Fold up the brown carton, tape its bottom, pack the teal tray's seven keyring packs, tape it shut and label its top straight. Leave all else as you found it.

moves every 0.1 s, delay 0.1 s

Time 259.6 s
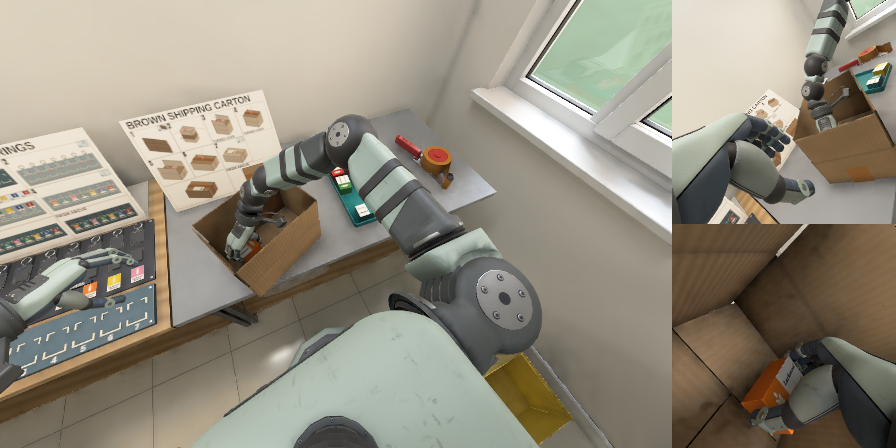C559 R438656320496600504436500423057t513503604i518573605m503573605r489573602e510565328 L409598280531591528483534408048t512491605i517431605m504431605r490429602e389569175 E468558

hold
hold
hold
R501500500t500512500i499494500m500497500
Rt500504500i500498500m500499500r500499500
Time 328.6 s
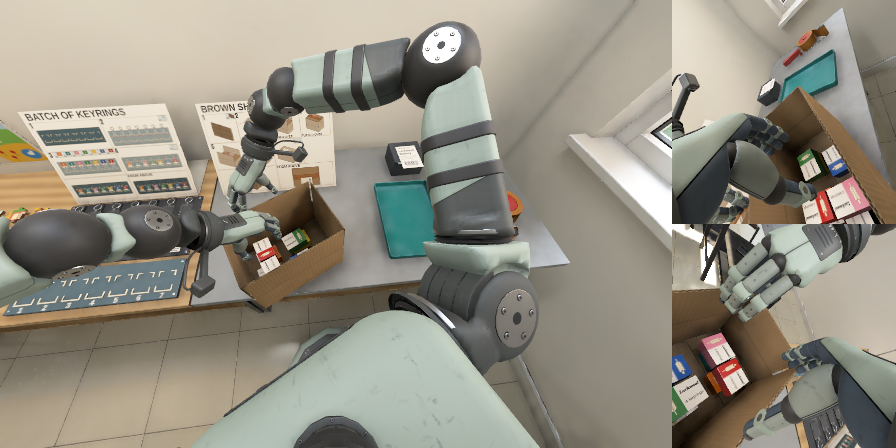C559 R458607330501600500430501429079t512493604i518585606m503585605r490586602e537536327 L469606301505600502425506434057t512495605i518426605m504426605r490426602e401533238 E468558

R504501501500500501500 L513501503
hold
R497499496
hold
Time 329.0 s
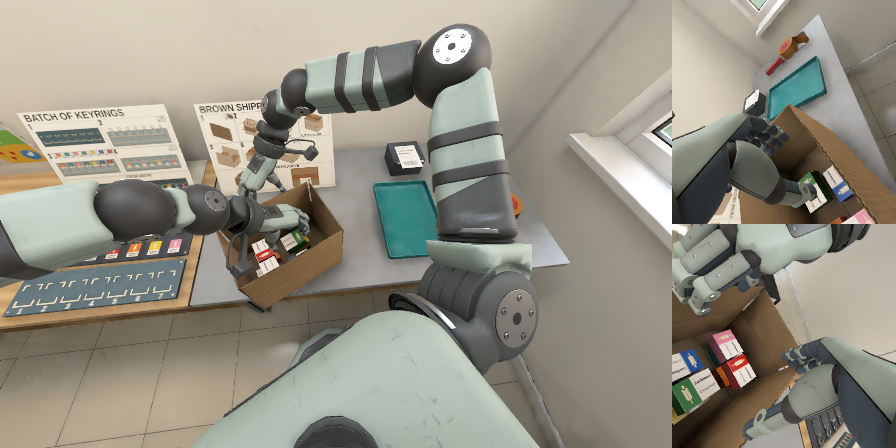C559 R461608332499600500430499428079t512493604i518585606m503585605r490586602e539537328 L478608304500600500419500441057t512495605i518426605m504426605r490426602e409531248 E468558

L501499499500500501500
R502499500
hold
R500499499
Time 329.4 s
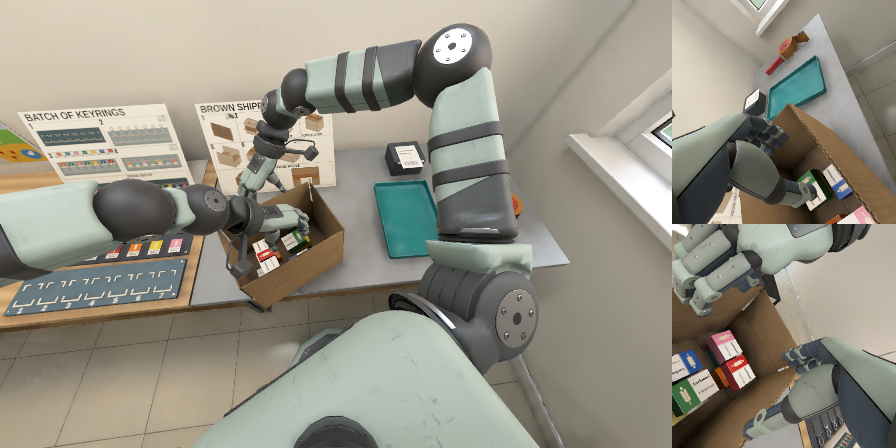C559 R461608332499600500430499428079t512493604i518585606m503585605r490586602e539536328 L478608304500600500419500441057t512495605i518426605m504426605r490426602e409531248 E468558

hold
hold
hold
R500511498500500499500 L499512499
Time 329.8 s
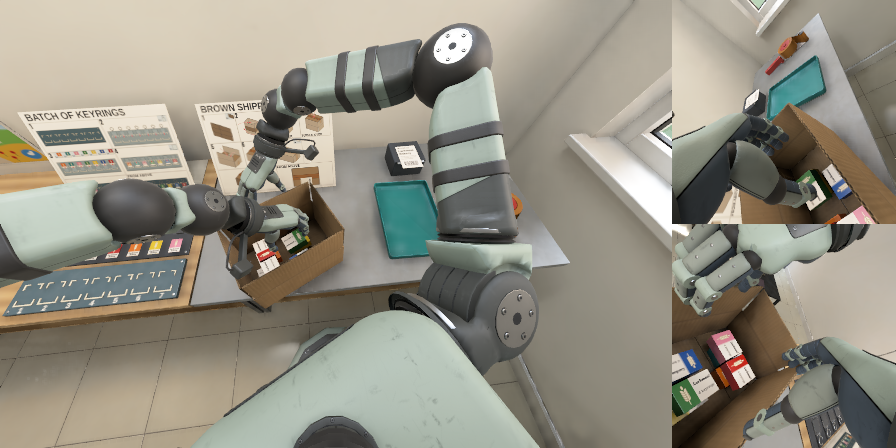C559 R461607332499600500430500428079t512493604i518585606m503585605r490586602e540536328 L478608304500600500419500441057t512495605i518426605m504426605r490426602e410531248 E468558

R499524497 L498524499
R499529498 L498529499500500499500
R499527500 L500527498e495519511
R496519504 L504520492e497514509
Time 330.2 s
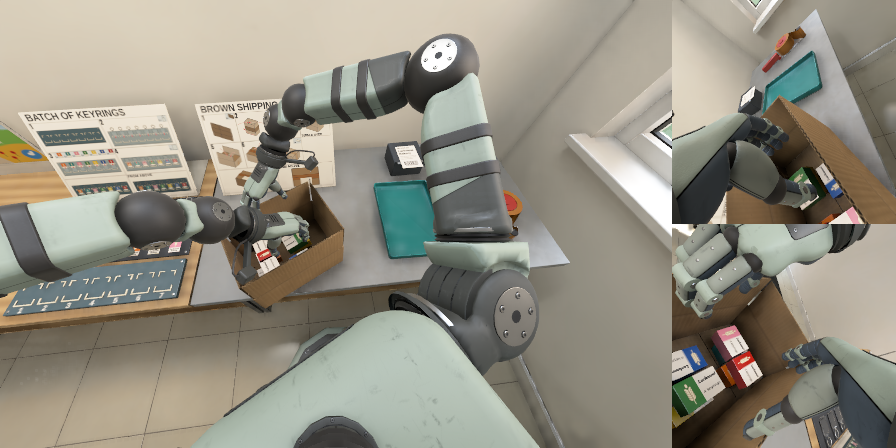C559 R461617332501600500430500428079t512493604i518585606m503585605r490586602e537541330 L477618304500600500419500441057t512495605i518426605m504426605r490426602e408537252 E468558

R493511510 L508512486e500506505
R490506515 L511506482e502502503
R489503516 L512502481e502500502
R492498511 L508498488e502497500
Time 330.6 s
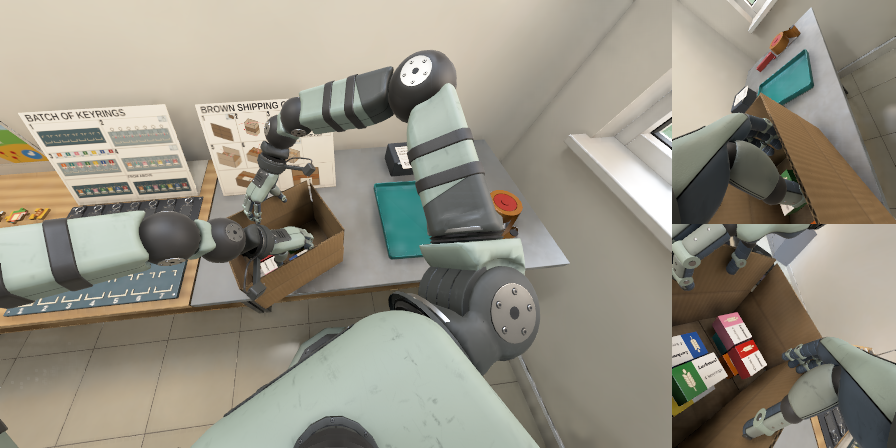C559 R457623337501600500430500428079t515493605i518585606m503585605r491586602e531545331 L481623299500600500419500441057t512495605i517426605m504426605r490426602e408539254 E468558

R498495503t496500500 L502495496t501501500e501498499
R503488495t494500500r497499500 L497489504t502501500e499496495
R507479489 L494480509t503501500i502500500e498493492
R507467488t494499499r497499500 L495468509e499487488
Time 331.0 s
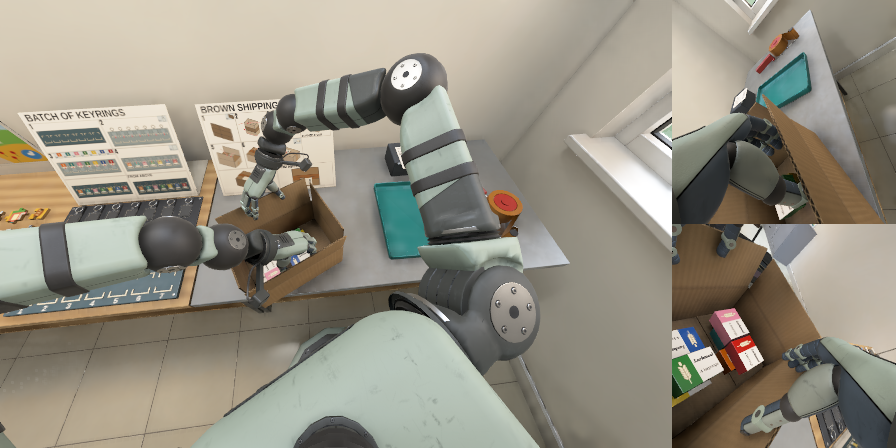C559 R457621338501600499430500428078t516494605i518585606m503585605r491586602e532544330 L481621298500600500419500441057t511495605i516426605m504426605r490426602e409537252 E468558

R505461491 L496462506t501500500e500482485
R503474495 L497474502e501488490
R501490498t501499500r501501500 L499490500e500497497
Rt502500501
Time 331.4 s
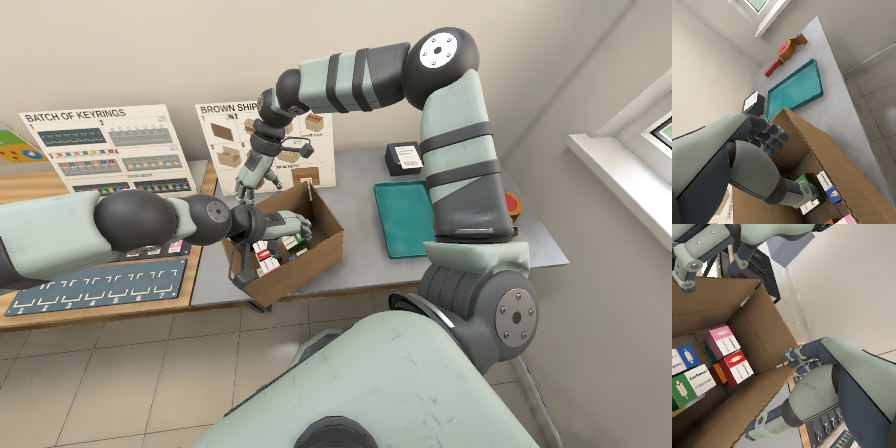C559 R459608335500600500430500428079t510493604i518585606m503585605r488585602e536537328 L479608301500600500419500441058t513496605i518426605m504426605r490426602e408531248 E468558

hold
L500500499
Rt501500500
R500499497t501500500
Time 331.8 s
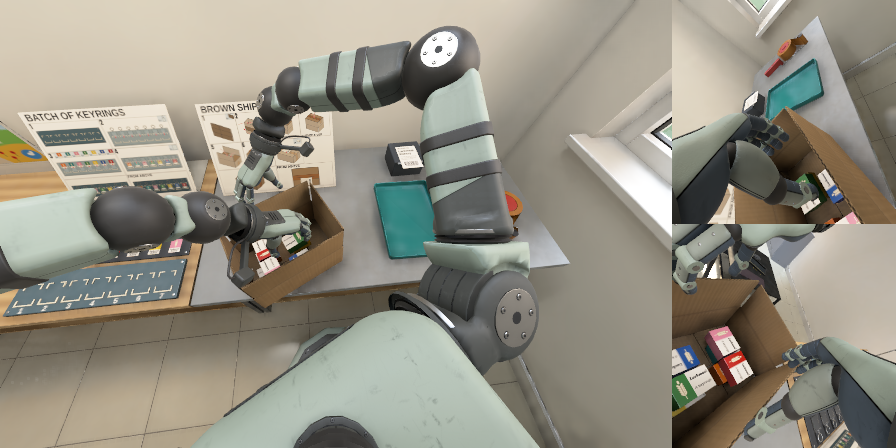C559 R459608335500600500430500428079t512493604i518585606m503585605r489586602e536537327 L479608301500600500419500441058t513496605i518426605m504426605r490426602e409531247 E468558

R499499496
hold
hold
hold
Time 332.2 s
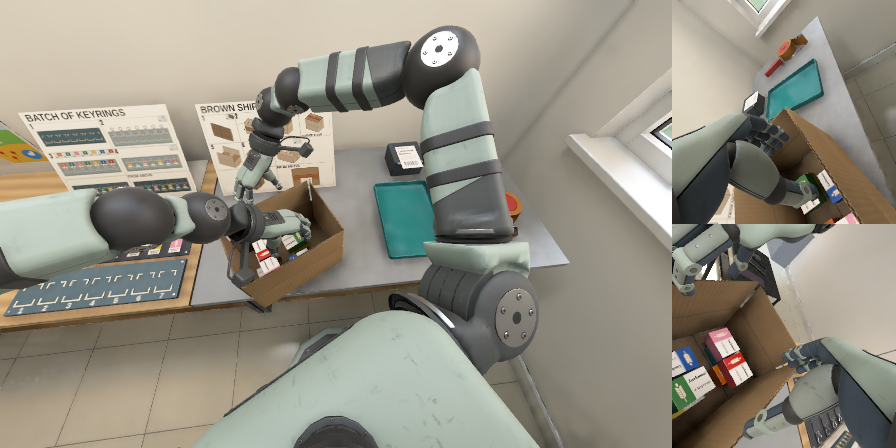C559 R459608334500600500430500428079t513494604i518585606m503585605r489586602e536537328 L479608301500600500419500441058t513496605i518426605m504426605r490426602e409531247 E468558

Ri500501500
Rt500495498i500506497m500504498r500501500
Rt500486494i500515492m500512495r500507497
Rt498481490i500520488m500516492r500516492
Rt499481488i500519487m500521488r500519490
Rt500487490i500514490m500515490r500518488
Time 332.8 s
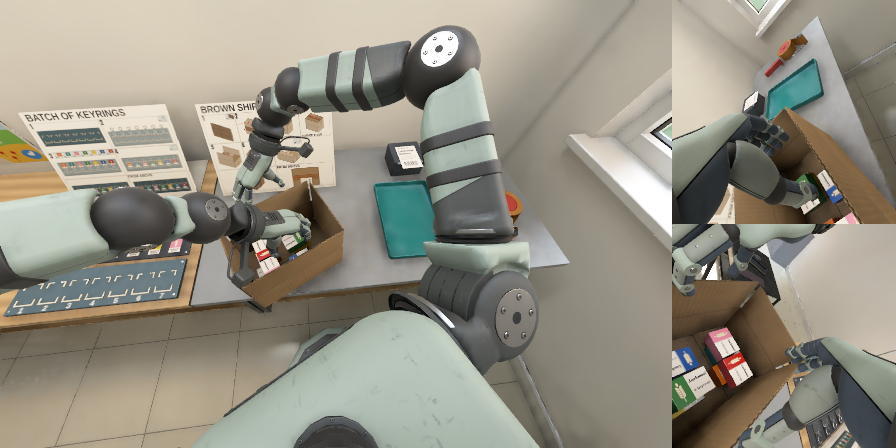C559 R459608334500600500430500428080t512478598i518600599m503598599r489597597e536537328 L479608301500600500419500441058t513496605i518426605m504426605r490426602e409531247 E468558

Ri500509491
Rt501498497i500503496
Ri500501498m500501499
R504499499499501501500 L493499495499499500500t499498500i500504500m500503500r500503500
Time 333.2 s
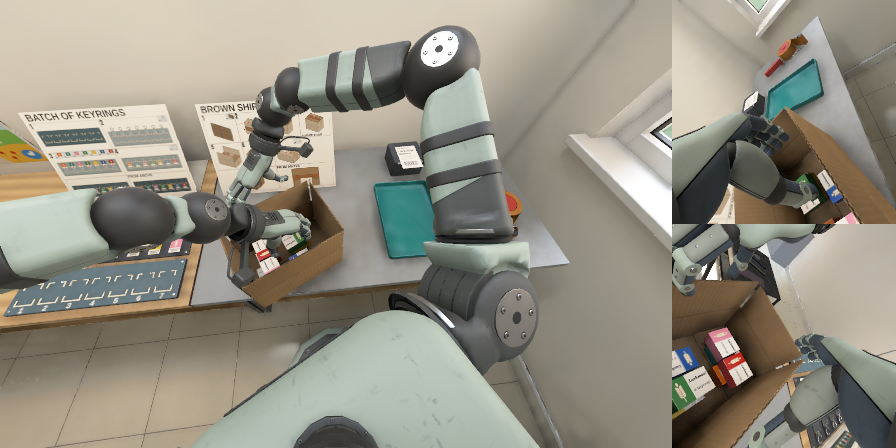C559 R459608334500600500430500428080t512469590i518610590m503610591r489611588e536537328 L479608301500600500419500441058t513496605i518426605m504426605r490426602e409531247 E468558

R514498500496504502500 L476498489498497499500t499494500i500507500m500506500r500507500
R523497502494507503500e530510507 L462498484496495498500t500491500i500510500m500509500r500510500
R526497502493507504500 L457498482495494498500t500489500i500511500m500511500r500511500
R525497502492507504500 L456498481495493498500t500489500i500511500m500511500r500511500
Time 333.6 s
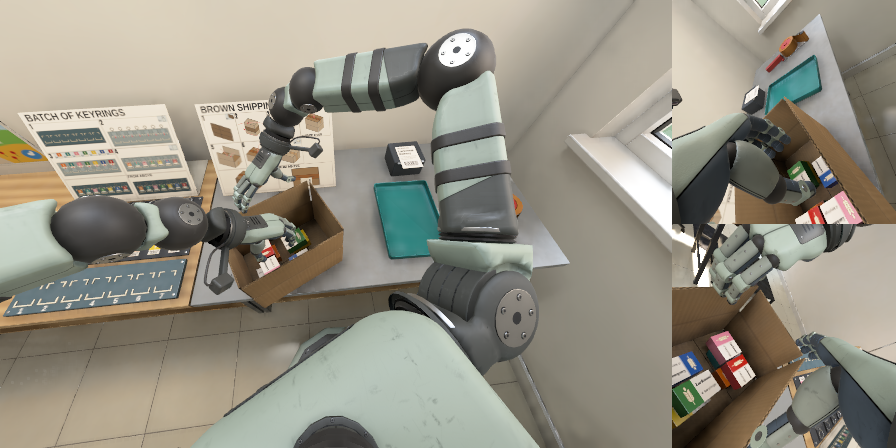C559 R464607335497600495426495433080t513469589i518610590m503610591r489611587e544539329 L470608298502600497422499438047t513491605i518432605m504431605r490432602e402532239 E468558

R525497502492508504500 L456497482495493498500t500490500i500511500m500511500r500511500
R525498502492507504500 L457499483495494498500t500490500i500511500m500511500r500511500
R523502502493506503500 L461503484496495498500t500490500i500505500m500505500r500504500e484514471
R519509501494506503500 L467510486496496498500t500495500i500504500m500505500r500504500
